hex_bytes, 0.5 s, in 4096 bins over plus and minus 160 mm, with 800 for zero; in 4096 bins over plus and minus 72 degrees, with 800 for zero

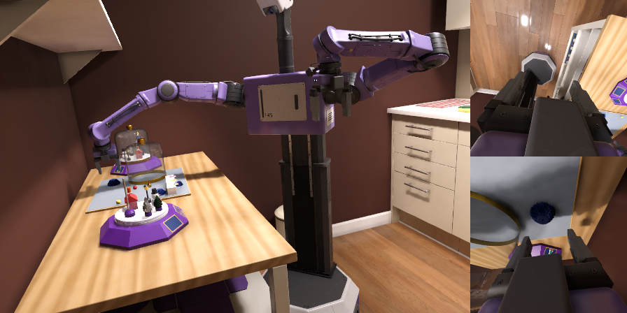R -620 374 1479, -11 91 41, -96 1 -27, 74. L 279 156 1021, 0 100 0, -96 0 -28, 94. Base. Camera 459, -3 24 97, 99 10 0

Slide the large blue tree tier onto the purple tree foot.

8147F5824800800800375800800800800800800000800800800
